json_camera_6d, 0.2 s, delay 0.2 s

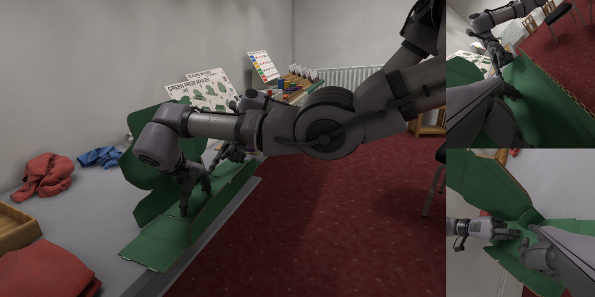R 41 24 742, 20 43 -88, -69 70 19, 0, tips 31 82 89, 31 146 94, 5 40 64, -11 38 58, -27 36 55. L -73 134 666, 2 91 42, -43 39 -82, 96, tips 15 10 122, 25 -100 126, 5 -106 125, -11 -40 66, -27 -38 59. Base. Camera 1150, -11 -93 -36
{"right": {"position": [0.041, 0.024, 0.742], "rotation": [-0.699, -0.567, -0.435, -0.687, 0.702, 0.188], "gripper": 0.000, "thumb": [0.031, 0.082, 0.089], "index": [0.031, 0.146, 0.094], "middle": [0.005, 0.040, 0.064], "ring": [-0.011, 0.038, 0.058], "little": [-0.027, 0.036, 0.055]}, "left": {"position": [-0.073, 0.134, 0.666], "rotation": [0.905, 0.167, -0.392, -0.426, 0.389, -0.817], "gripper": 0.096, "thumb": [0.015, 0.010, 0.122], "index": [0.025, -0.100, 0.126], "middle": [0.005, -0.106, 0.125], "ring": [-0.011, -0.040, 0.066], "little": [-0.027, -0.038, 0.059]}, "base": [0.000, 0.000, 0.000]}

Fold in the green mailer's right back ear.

{"right": {"position": [0.024, 0.031, 0.740], "rotation": [-0.699, -0.567, -0.435, -0.686, 0.703, 0.187], "gripper": 0.000, "thumb": [0.031, 0.083, 0.089], "index": [0.031, 0.151, 0.085], "middle": [0.005, 0.041, 0.064], "ring": [-0.011, 0.038, 0.058], "little": [-0.027, 0.036, 0.055]}, "left": {"position": [-0.067, 0.146, 0.667], "rotation": [0.904, 0.161, -0.397, -0.428, 0.378, -0.821], "gripper": 0.083, "thumb": [0.015, 0.008, 0.123], "index": [0.024, -0.090, 0.128], "middle": [0.005, -0.106, 0.125], "ring": [-0.011, -0.040, 0.066], "little": [-0.027, -0.037, 0.060]}, "base": [0.000, 0.000, 0.000]}
